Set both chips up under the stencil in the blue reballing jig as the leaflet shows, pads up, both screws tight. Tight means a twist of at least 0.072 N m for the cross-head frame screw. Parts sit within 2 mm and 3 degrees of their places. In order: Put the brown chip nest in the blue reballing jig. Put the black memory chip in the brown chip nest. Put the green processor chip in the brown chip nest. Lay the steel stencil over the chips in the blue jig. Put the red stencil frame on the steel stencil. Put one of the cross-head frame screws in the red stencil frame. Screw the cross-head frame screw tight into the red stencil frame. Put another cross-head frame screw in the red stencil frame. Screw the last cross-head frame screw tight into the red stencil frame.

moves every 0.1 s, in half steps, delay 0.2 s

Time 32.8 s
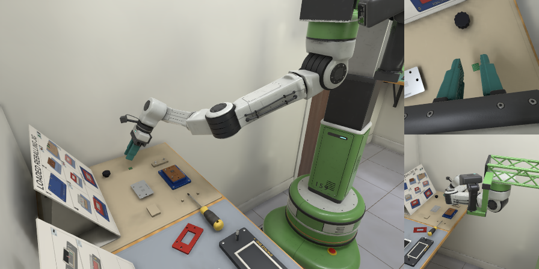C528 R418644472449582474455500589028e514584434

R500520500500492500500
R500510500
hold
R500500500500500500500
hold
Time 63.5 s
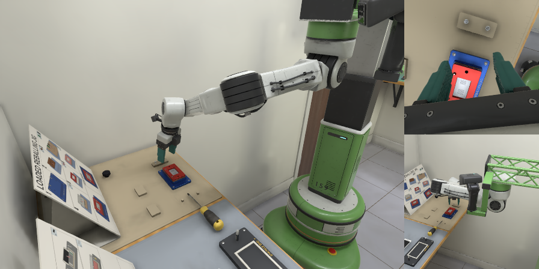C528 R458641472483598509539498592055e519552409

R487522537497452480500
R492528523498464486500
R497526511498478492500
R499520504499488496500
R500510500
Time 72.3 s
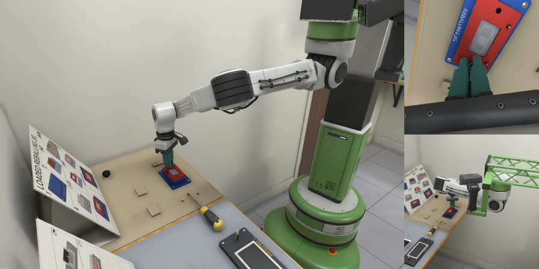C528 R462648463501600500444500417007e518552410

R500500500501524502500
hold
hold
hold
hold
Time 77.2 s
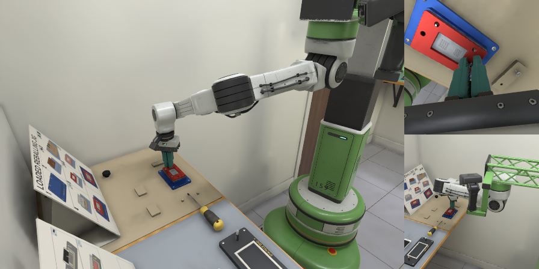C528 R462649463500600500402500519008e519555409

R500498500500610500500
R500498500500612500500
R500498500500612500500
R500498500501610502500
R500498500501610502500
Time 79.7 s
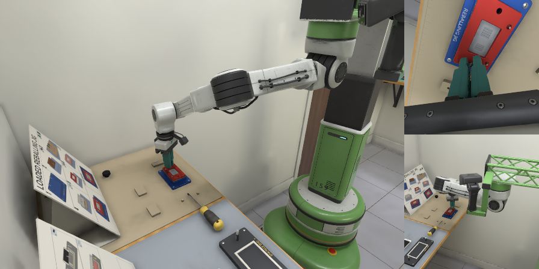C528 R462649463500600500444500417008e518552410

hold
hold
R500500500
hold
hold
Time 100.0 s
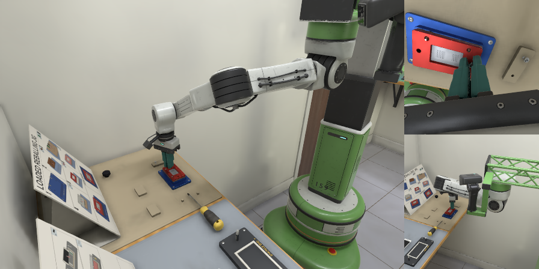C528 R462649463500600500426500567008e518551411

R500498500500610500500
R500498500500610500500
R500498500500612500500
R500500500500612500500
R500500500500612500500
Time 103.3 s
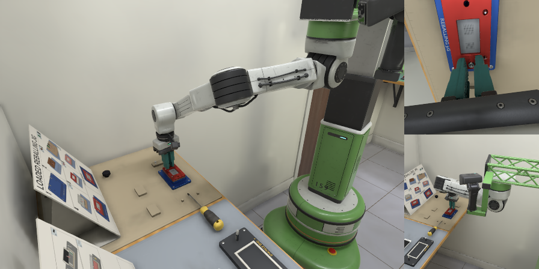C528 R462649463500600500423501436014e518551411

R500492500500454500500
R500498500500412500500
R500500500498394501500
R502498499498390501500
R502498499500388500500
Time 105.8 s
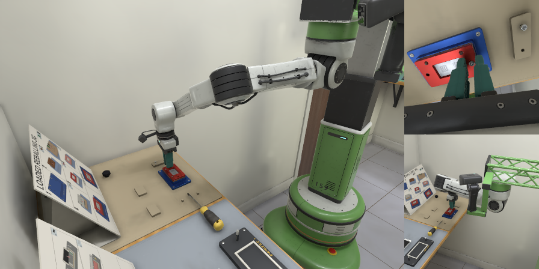C528 R462648463500600500439500579014e518548411

R500500500500396500500
R500504500500434500500
R501508502
hold
R500502500500500500500
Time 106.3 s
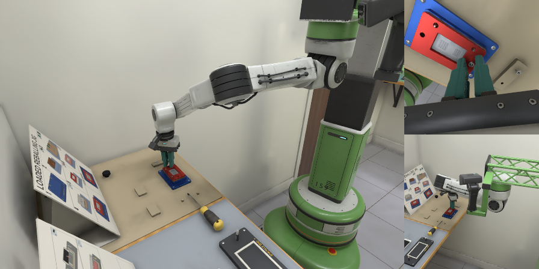C528 R462649463500600500402500521014e518549411

hold
R500498500500500500486
R500498500
hold
hold
hold
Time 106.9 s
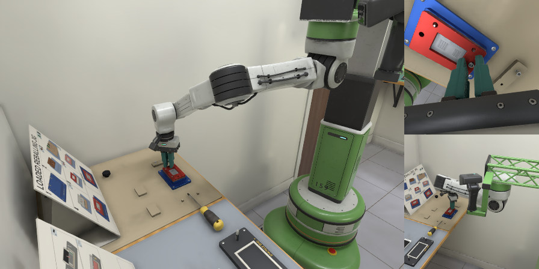C528 R462649463500600500402500520014e517549411

hold
hold
hold
R500500500500544500500
R500500500500586500500
R500500500500602500500
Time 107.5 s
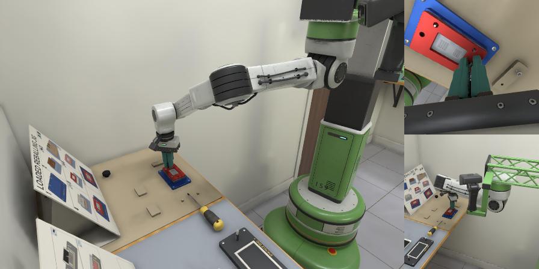C528 R462649463500600500405500532008e518549411

R500500500501604502500
R500500500501606502500
R500498500500604500500
R500498500500604500500
R500498500500604500500
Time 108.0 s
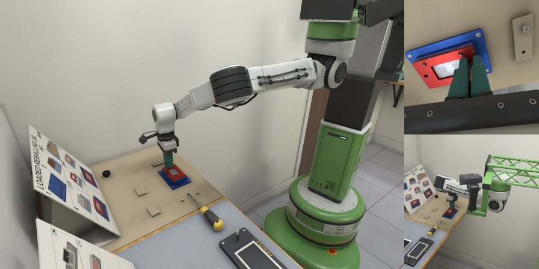C528 R462649463500600500473500596008e518550411

R500500500500604500500
R500500500500604500500e497494505
R502500499500606500500
R500498500500606500500
R500498500500604500500
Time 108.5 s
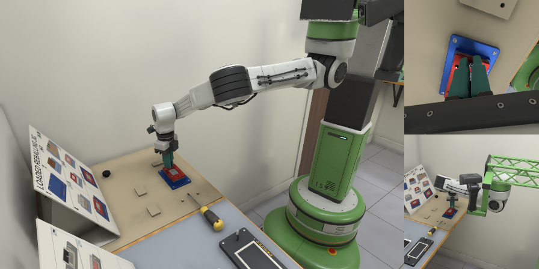C528 R462649463500600500564500577008e517549411

R500498500500604500500
R500500500500604500500
R500500500500604500500
R500500500500604500500
R500498500500606500500
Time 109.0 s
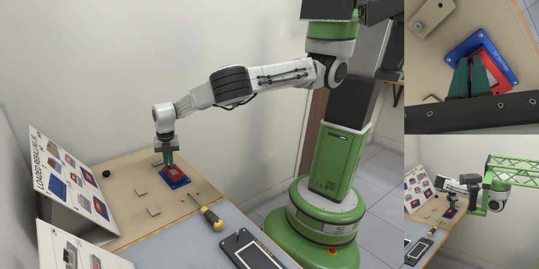C528 R462649463500600500600500491008e518550411

R500498500500606500500
R500498500500604500500
R500500500500598500500
R500500500500592500500
R500500500500582500500
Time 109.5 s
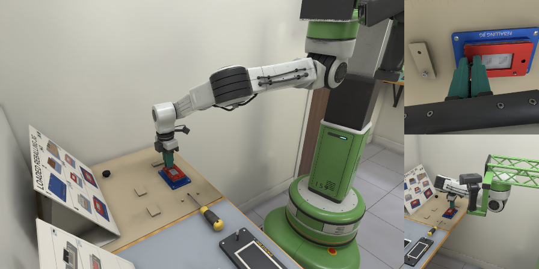C528 R462649463500600500550500413007e518550411

R500500500500574500500
R500498500500564500500
R500498500500554500500
R500500500500532500500
hold
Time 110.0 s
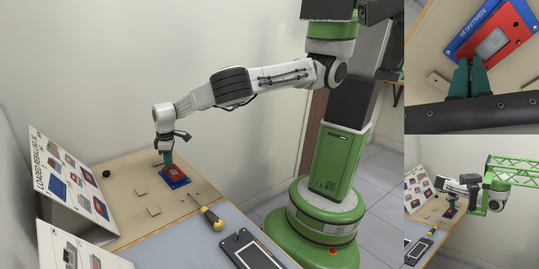C528 R462649463500600500487500401008e518550411

R500500500500502500500
hold
hold
R500500500500518500500
R500500500500538500500
R502500499500546500500
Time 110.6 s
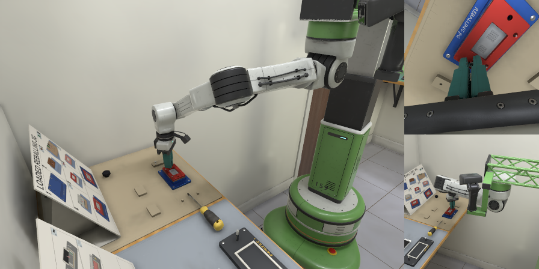C528 R462649463500600500480500402008e518550411

R502500499500544500500
R500500500500534500500
R500498500500522500500
R500498500500516500500
R500498500500516500500
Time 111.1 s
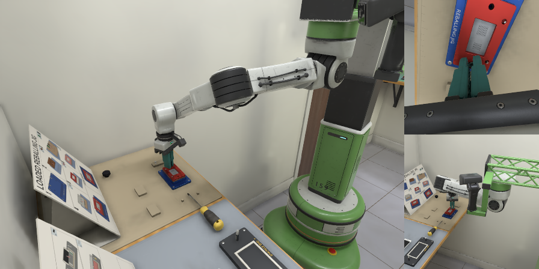C528 R462649463500600500447500415007e518550411

R500498500498516501500
R500498500498516501500
R500500500500496500500
hold
hold
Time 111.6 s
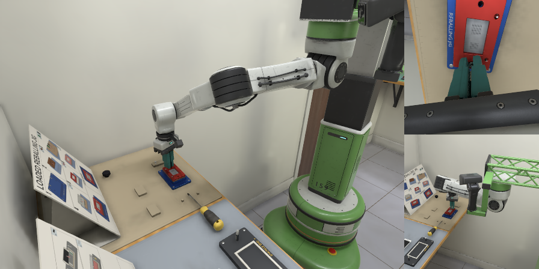C528 R462649463500600500436500423008e518550411

hold
hold
R500500500500526500500
R500500500500548500500
R500500500500536500500
R500500500500514500500
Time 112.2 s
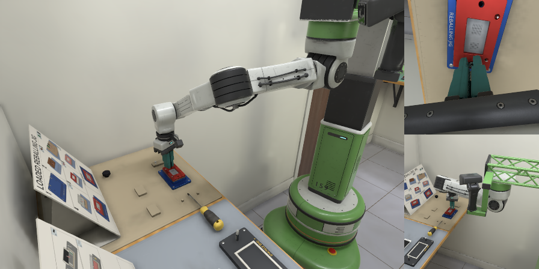C528 R462649463500600500430500428008e518550411

hold
hold
R500500500500500500510
R500500500500500500506
hold
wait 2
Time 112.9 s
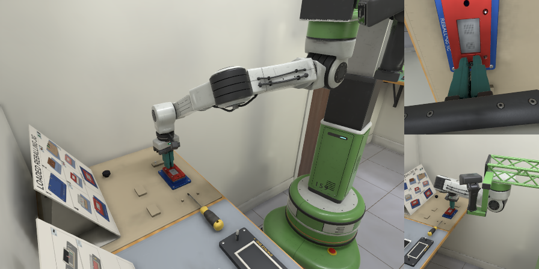C528 R462649463500600500423500437009e518551411

hold
hold
hold
R500492500
R500484500
R500474500500496500500
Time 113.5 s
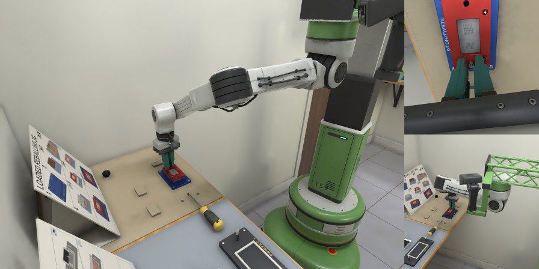C528 R462649463501600500423500437013e518550411

R499468502500490500513
R495468505500476500500
R492474508500460500500
R487484512500444500500
R485492514500432500500
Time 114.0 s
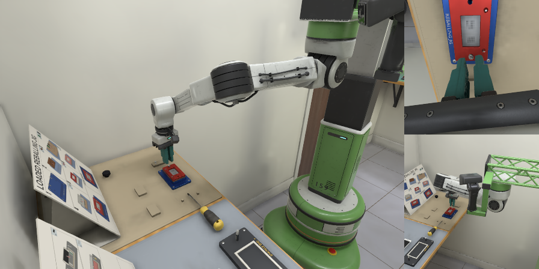C528 R461642464500600500432500427017e518546411

R483498515500426500500
R481500515500424500500
R481500515500424500500
R484500517500422500500
R483500515500422500500
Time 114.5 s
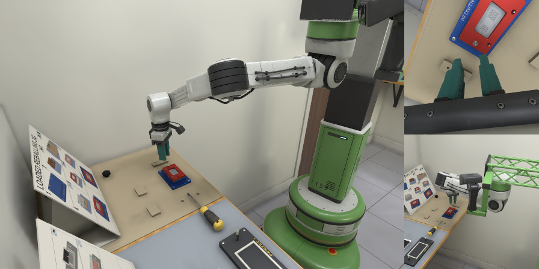C528 R457641468500600500490500400026e515546416

R481500515500422500500
R481500515500424500500e490496525
R484500517500424500500
R484498517500422500500
R482498517500422500500
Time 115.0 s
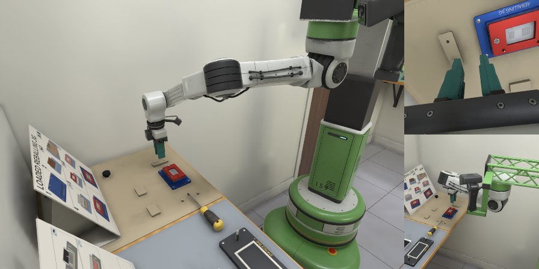C528 R452641472500600500558500419026e512546423

R481500515500422500500
R483502515500424500500
R485508512500428500500
R487516512500436500500
R490524509500448500500
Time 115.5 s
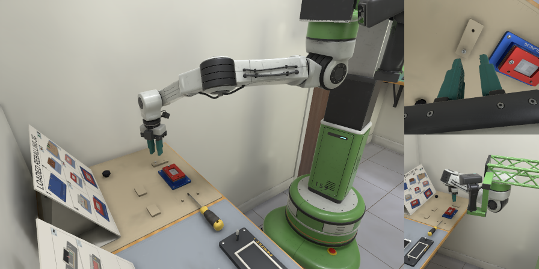C528 R447641476500600500598500478026e510548429

R495528505500462500500
R499526502501478502500
R498520501501488502500
hold
hold
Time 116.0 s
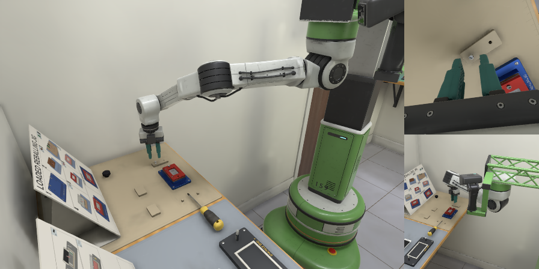C528 R446648478500600501599500515026e509552433

hold
R502500499
R502500499500500500491
R500506500
R500512500498500501500
R500516500
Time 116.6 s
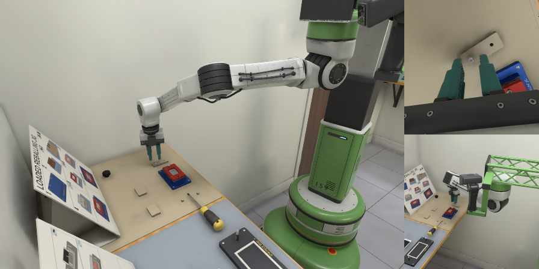C528 R445649478500600501599500516026e509552433

R500516500
R500514500
R500510500
hold
hold
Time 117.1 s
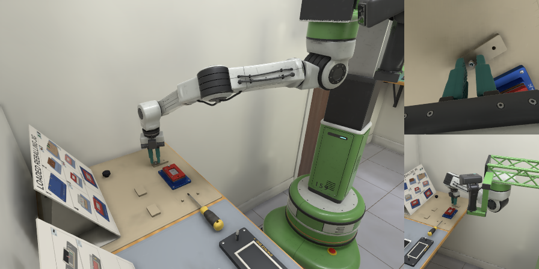C528 R445653478500600500599500516017e508555434

R500500500500500500482
hold
hold
hold
hold
hold
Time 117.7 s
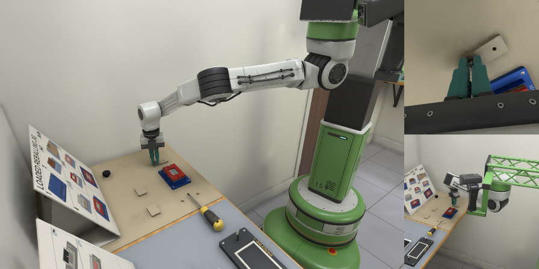C528 R445653478500600500599500516008e508555434

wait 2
R502492499
R502484499
R502472499500498500500
R501466498499494498500
R507462494499482498500
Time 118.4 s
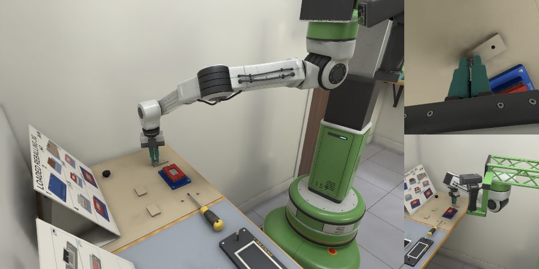C528 R446650478500600500599500517008e509553433

R511466489500470500500
R517476479500454500500e510462477
R524486473500438500500
R527490470500430500500
R529494467500426500500
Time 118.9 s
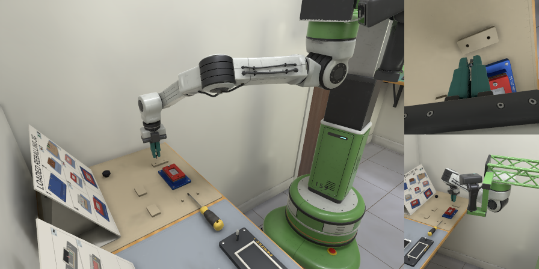C528 R449643473500600500587500549008e511544428

R530496467500424500500
R530496467500424500500
R529496467500424500500
R529496467499424498500
R530496467499424498500e519490464
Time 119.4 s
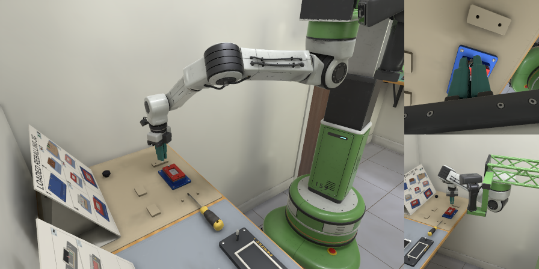C528 R457642465500600500534500594008e514536420

R530494467500424500500e521490461
R530496467500422500500e523492461
R529494469500422500500e524498458
R529496467500424500500e523496463
R529496467500424500500e523488469
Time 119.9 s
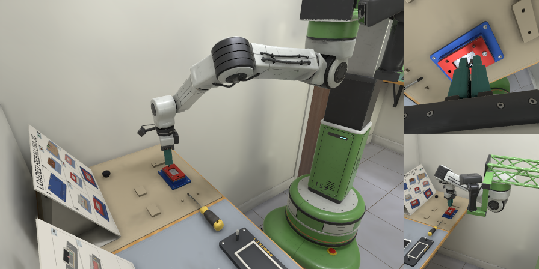C528 R465641456500600500464500593008e520534410

R529500469500426500500e523506463
R526504472500430500500e523510463
R521512478500438500500
R515516486500450500500
R508518492500466500500
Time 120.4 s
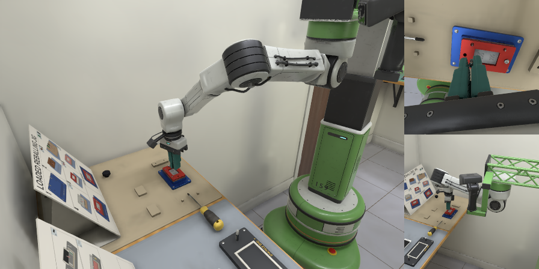C528 R472641448500600500414500552008e526534402

R503514495500482500500
R501508498500492500500
R500502500
hold
hold
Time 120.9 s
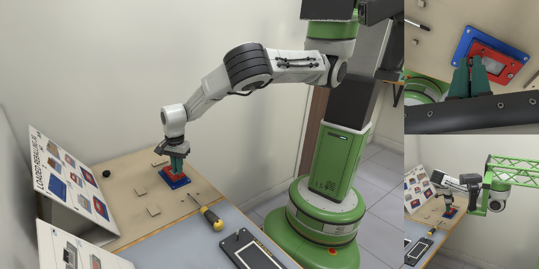C528 R473645447500600500407500536008e526535401

R500500500
R500504500
R500510500
R500510500
R500510500
R500510500
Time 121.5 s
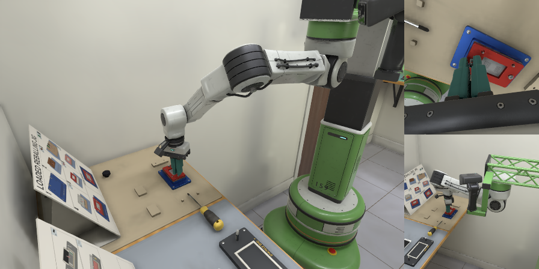C528 R473646447500600500407500536008e526537401

R500510500
R500510500
R500508500
R500500500
hold
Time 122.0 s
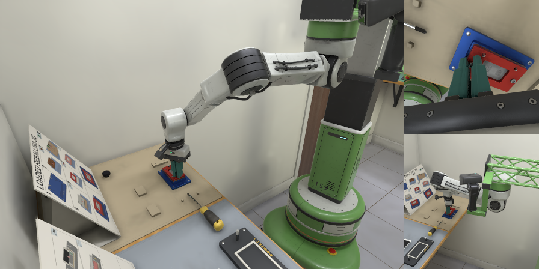C528 R473649447500600500407500536008e525538401

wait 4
R500500500500508500500
R500500500500544500500
R500500500500584500500
R500500500500606500500
R500500500500610500500
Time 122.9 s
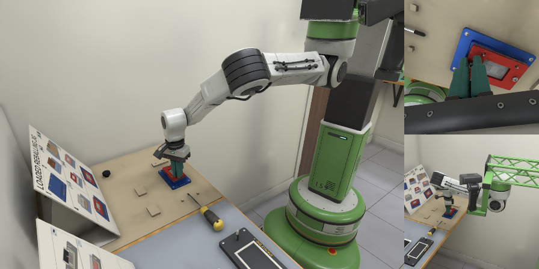C528 R473649447500600500417500556008e525539401

R500500500500608500500
R500500500500608500500
R500500500500610500500
R500500500500610500500e499496502
R500500500500610500500
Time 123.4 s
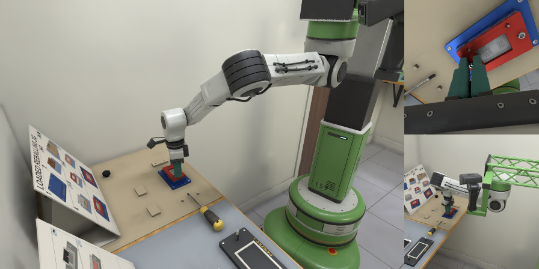C528 R473649447500600500504500600008e525539401

R500500500500610500500
R500500500500608500500
R500500500500608500500
R500500500500610500500
R499500498500610500500
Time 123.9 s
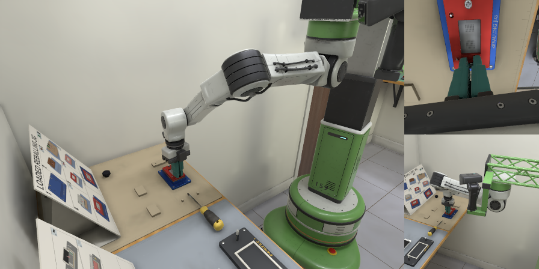C528 R473649447500600500587500549008e525539401

R499500498500608500500
R499500498500608500500
R499500498500610500500
R500500500500610500500e497496505
R500500500500608500500
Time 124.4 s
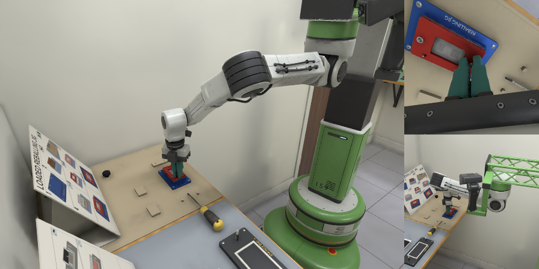C528 R473649447500600500587500452008e526540400

R500500500498610501500
R499500498498610501500
R499500498500610500500
R500500500500608500500
R498500501500600500510
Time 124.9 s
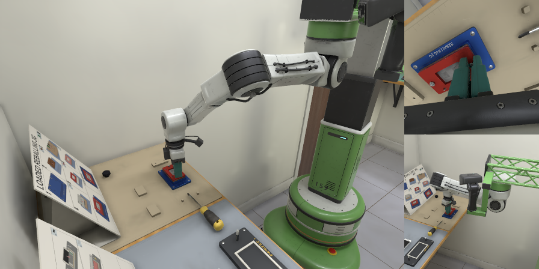C528 R473649447500600500504500400008e525540401

R498500501500564500506
R498500501500524500500
hold
hold
hold
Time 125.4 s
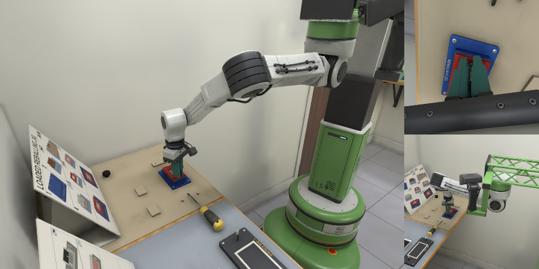C528 R473649447501600500448500415013e525540401

hold
R502498499
hold
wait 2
R501496502
R501494502500494500500
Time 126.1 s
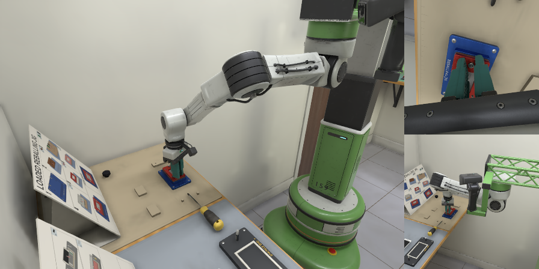C528 R473649447500600500448500415014e526540400

R500496500500458500500
R500498500500418500500e499496502
R500500500500398500500
R500498500500396500500
R500500500500396500500
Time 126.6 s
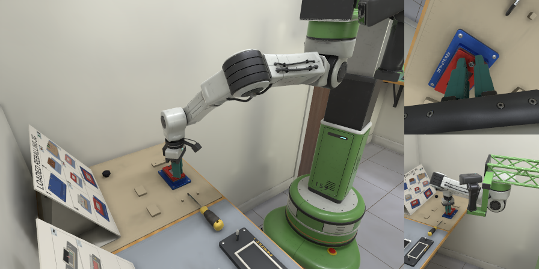C528 R473648447500600500496500400014e525539401

R500500500500396500500
R500500500500394500500e497494505
R500498500500394500500
R500498500500396500500
R502500499500396500500
